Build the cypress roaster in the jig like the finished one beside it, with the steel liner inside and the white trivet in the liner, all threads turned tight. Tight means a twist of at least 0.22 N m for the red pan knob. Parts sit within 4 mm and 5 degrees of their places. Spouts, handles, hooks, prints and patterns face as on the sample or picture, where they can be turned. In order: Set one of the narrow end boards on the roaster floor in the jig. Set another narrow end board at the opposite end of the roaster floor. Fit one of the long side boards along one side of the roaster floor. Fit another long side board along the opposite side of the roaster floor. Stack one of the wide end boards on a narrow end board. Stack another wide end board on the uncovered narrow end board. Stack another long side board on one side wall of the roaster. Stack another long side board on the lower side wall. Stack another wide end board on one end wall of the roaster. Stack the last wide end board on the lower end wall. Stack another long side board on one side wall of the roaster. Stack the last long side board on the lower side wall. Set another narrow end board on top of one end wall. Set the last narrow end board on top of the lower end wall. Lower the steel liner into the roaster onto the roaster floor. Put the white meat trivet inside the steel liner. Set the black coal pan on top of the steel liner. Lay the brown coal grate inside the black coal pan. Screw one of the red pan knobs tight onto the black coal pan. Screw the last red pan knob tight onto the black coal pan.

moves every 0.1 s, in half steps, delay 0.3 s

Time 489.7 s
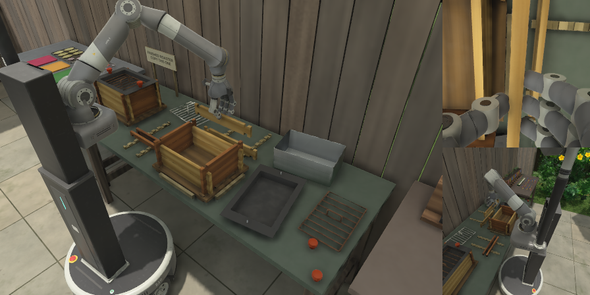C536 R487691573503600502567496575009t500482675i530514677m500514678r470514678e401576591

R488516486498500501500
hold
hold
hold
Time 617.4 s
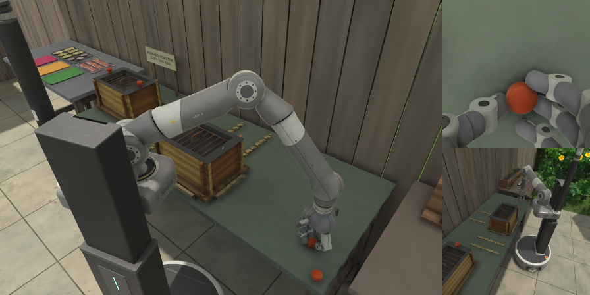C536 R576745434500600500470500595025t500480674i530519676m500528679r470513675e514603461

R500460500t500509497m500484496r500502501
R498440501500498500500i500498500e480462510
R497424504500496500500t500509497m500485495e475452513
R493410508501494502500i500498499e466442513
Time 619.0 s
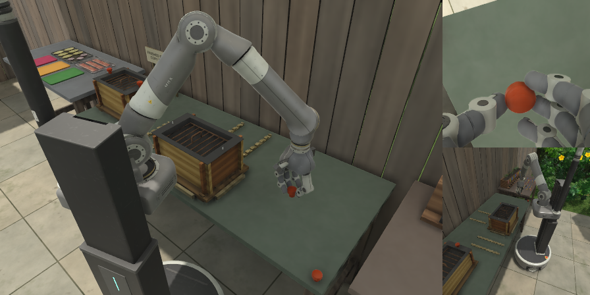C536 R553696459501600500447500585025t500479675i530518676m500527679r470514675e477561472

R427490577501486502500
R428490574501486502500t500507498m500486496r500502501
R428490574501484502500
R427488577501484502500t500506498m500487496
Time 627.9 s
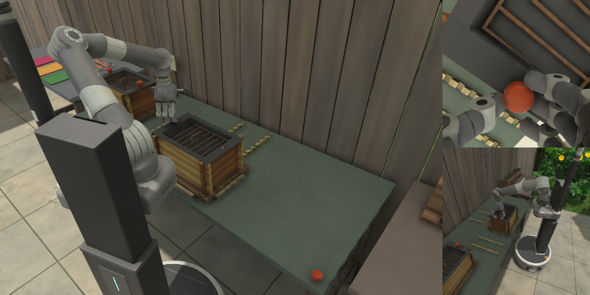C536 R431693576501600500487500401027t500476676i530517677m500526678r470516676e372583508

R497502499t500498500i500502500m500501500r500502500
R496504500t500497500i500503500m500502500r500504500
R496502497500482500500t500496500i500505500m500504500r500505500
R496502497500456500500t500492500i500510501m500507500r500509501
R499500494501426502500t500494500i500511502m500504500r500509502
R502500490501402502500m500499500
R505498488500390500500i500503501r500504501
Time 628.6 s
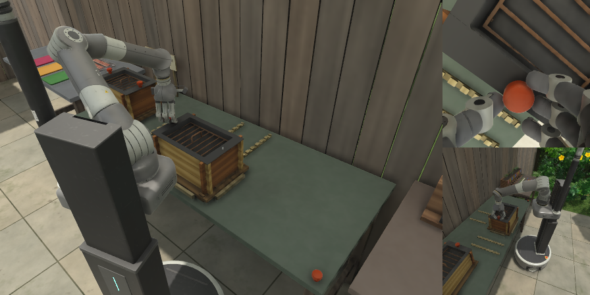C536 R431693576502600500503500400036t500472676i530523677m500531678r470521676e373581507

R505498488500386500500
R507498492500384500500
R510498493500386500500
R511500495500386500500
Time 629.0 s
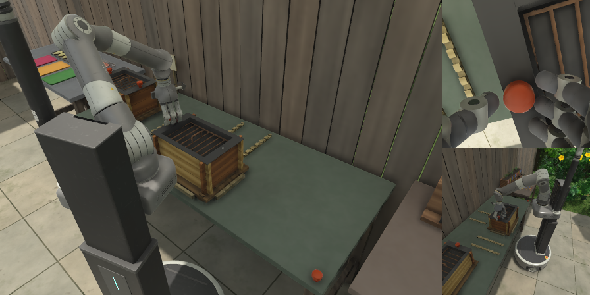C536 R431693574501600501566500425039t500468676i530530678m500530678r470528678e386570504

R510500497500386500500e554478495
R510500502500386500500e551482499
R511500504500386500500e550486502
R511498504500388500500e547488501
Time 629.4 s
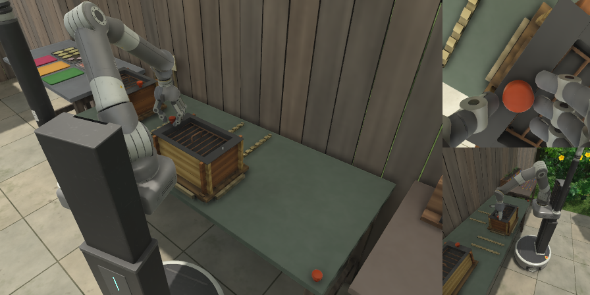C536 R433693572500600501600500504039t500468676i530530678m500530678r470528678e399563502

R509498504500390500500e546492502
R506498508500390500500e542496503
R504500509498390501500e538498505
R503500510498390501500e537500506
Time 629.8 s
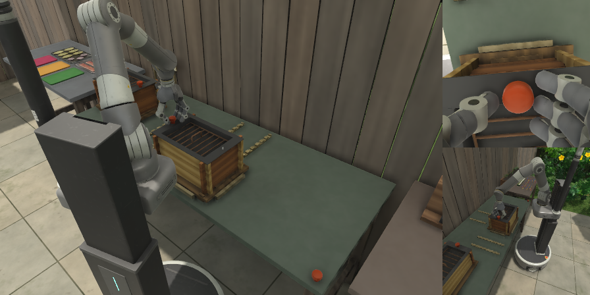C536 R436693573499600501553500585039t500468676i530530678m500530678r470529678e410560502

R501500511500388500500e536500504
R500500509500396500500e531500504
R499500507501412502500e524500504
R496500506501426502500
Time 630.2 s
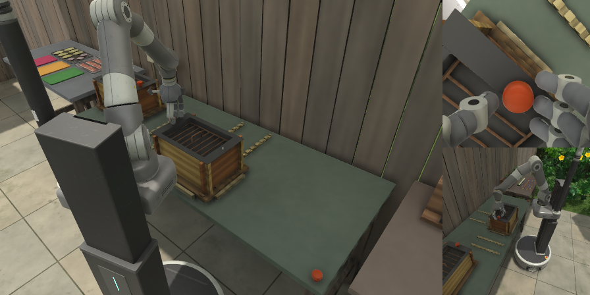C536 R436693575499600499482500598039t500468676i530530678m500530678r470529678e418560503

R496500506500436500500
R497500504500454500500
R498500501500480500500
R500500500500496500500
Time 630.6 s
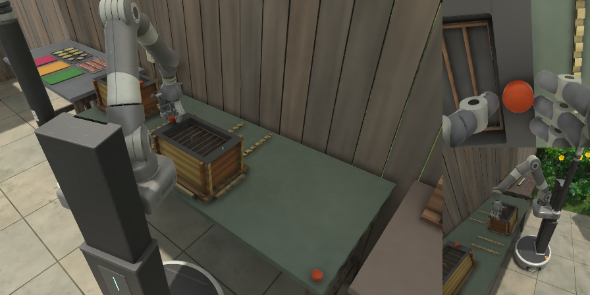C536 R436693577499600499426500567039t500468676i530530678m500530678r470529678e422560504

hold
hold
Rt500507500i500491500m500491500r500492501
Ri500489500m500489500r500491501
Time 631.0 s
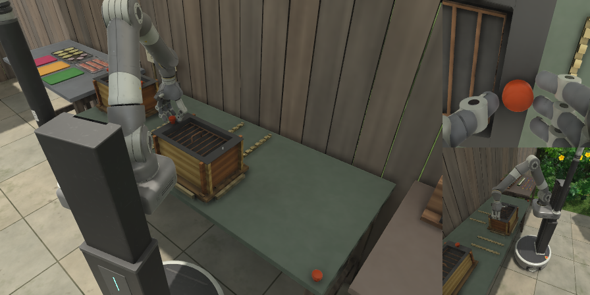C536 R435693577499600499417500555039t500468676i530530678m500530678r470529678e423560504

Ri500494500m500494500r500495500
Rt500507499i500496499m500500499r500496499
Rt500505498m500496499r500497499
Rt500510496i500495498m500492497r500494498
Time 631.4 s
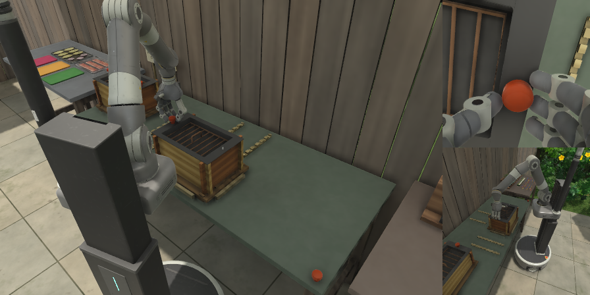C536 R435693578499600499417500555027t500474676i530521679m500524679r470521679e423560504

Rt500512495i500494498m500489497r500494498
Rt500508497i500495499m500491498r500497499
Rt500509497i500495499m500490498r500498500
Rr500499500
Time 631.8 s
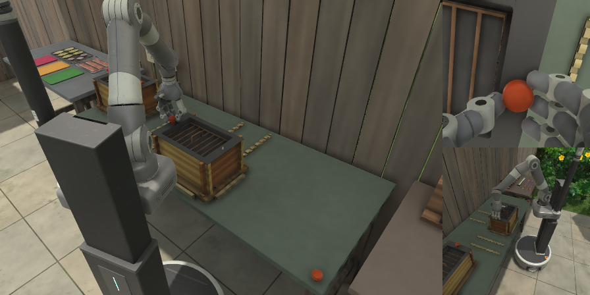C536 R436693577499600499417500555024t500477675i530519677m500524678r470515676e423560504

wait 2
R503498496500524500500t500508498
R504500494500554500500i500496499
R504500491499582498500
R505500488499604498500t500509497
R503500487500614500500i500495498m500490497
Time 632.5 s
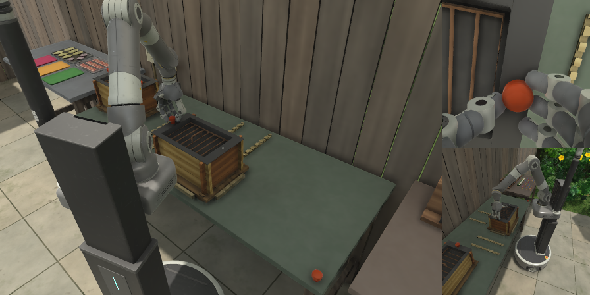C536 R436693577499600500429499571024t500477676i530519678m500524679r470515677e422560504

R501500488500614500500e462502497
R498500487500612500500t500508497i500496498e458504497
R496500488500610500500t500507497i500496499m500491497e460504496
R493500490500610500500e459504498
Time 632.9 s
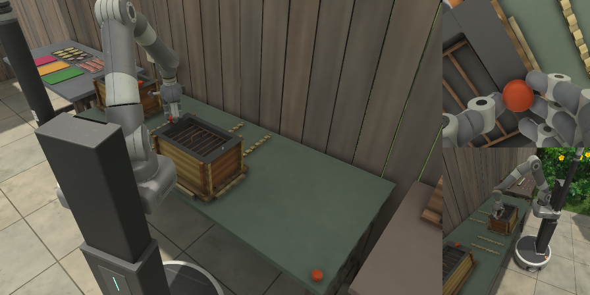C536 R437693575499600500494500600024t500477676i530519678m500524679r470515677e415560503

R491500491498610501500e457508499
R490500494498610501500t500509497e453512499
R488500495500612500500i500495498m500490497
R487500497500614500500t500510497r500499500
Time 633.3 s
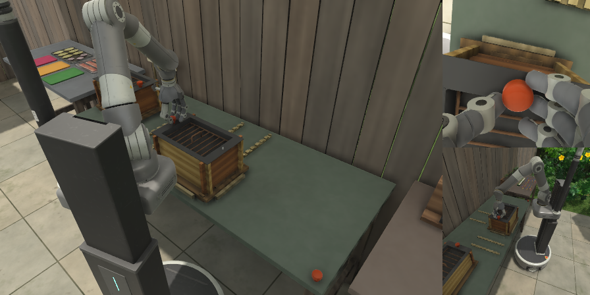C536 R435693573499600501571500571024t500477676i530519678m500524679r470515677e406561502

R489500501500614500500
R488500504500614500500
R489500505500616500500
R493500508498616501500e431546514
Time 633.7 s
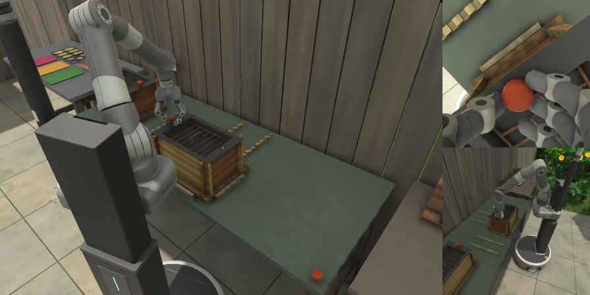C536 R433693572500600501598500482024t500477676i530518678m500524679r470514677e395564502

R494500510498614501500t500508497
R496500511500602500500
R498500510500590500500
R500500509500576500500
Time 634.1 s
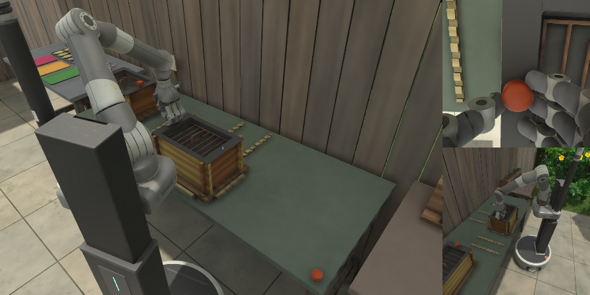C536 R431693574501600500548500412024t500477676i530519678m500524679r470514676e380574505

R501500506500562500500
R502500504500538500500
R501500502500514500500
Rt500507498i500496499m500491498r500501500
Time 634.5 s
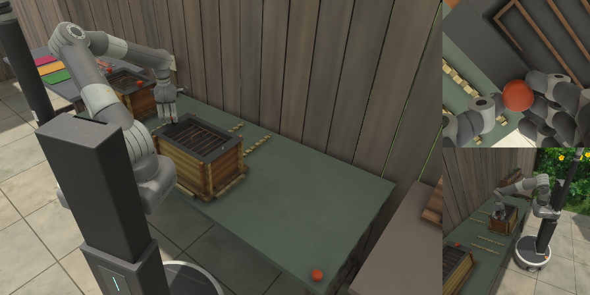C536 R431693576501600500496500400024t500477676i530519678m500524679r470514676e372582508

Rt500505498i500497499m500492498r500502500
Ri500498499m500493498
Rt500502499i500499499m500497499r500500501
Rt500499500i500501500m500501500r500499500
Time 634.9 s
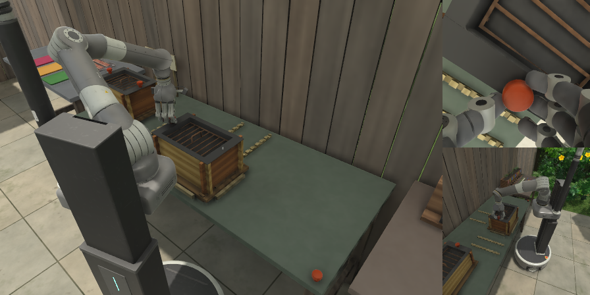C536 R431693576501600500484500401026t500476676i530520678m500525679r470515677e372583508

Rt500498500i500502500m500502500r500501500
R503500501500498500500t500497500i500503500m500503500r500503500
R502500499500480500500t500496500i500504500m500504500r500504500
R500500496500454500500t500494500i500508500m500506499r500511500
R500500491502424499500r500511501
R501500488500400500500m500501499r500509501
R504498489500388500500m500499500
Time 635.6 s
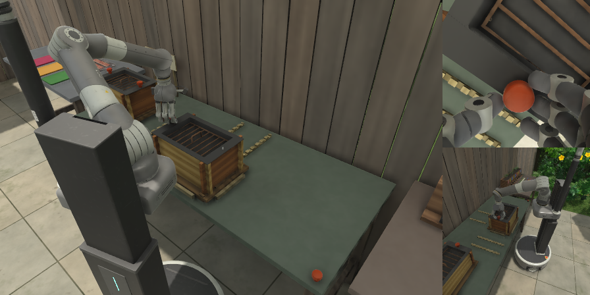C536 R431693576501600500496500400033t500473676i530523678m500528679r470518677e374581507

R506498490500386500500
R507498492500386500500
R508500494500386500500r500501500
R511500495500386500500
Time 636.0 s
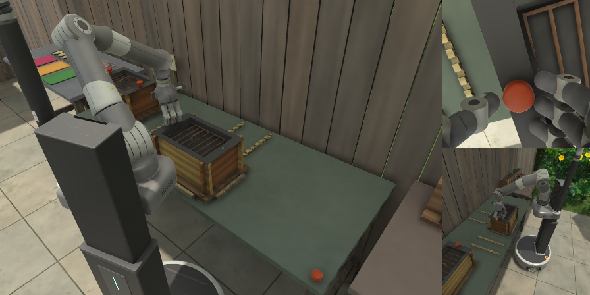C536 R432693574501600501574500432038t500469676i530529678m500530678r470528678e386570504

R512498496500384500500
R511498499500386500500e550482497
R510500502500386500500e547486501
R510500506500388500500e548490503
